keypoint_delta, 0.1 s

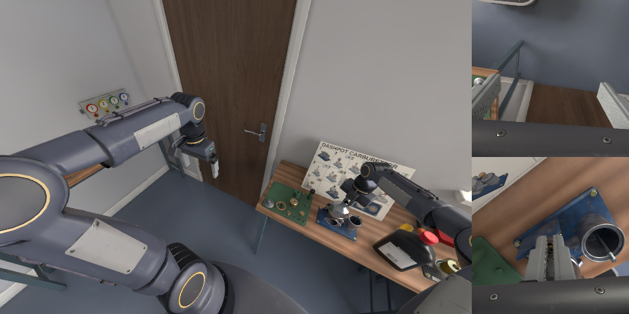R 501 644 377, 0 100 0, 49 0 -87, 6. L -124 403 377, 0 100 0, -90 0 44, 110. Base. Camera 741, 0 68 73, 100 0 0

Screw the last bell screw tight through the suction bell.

R500503498507499498494499502 L500500500 B500500500
